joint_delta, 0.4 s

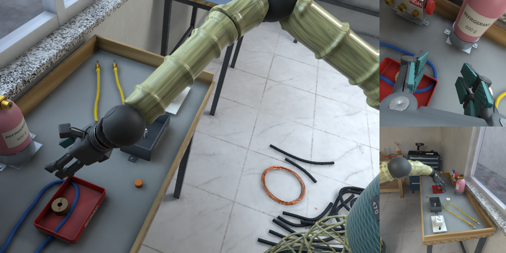R joints 113 17 57 86 69 52 83, 971 16 110, 68 -1 -73, -1 -100 0, 64. Torso joints 567. Camera 681 420 750, 0 -68 -73, -98 -15 14

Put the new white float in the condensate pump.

R511596481537493442418505
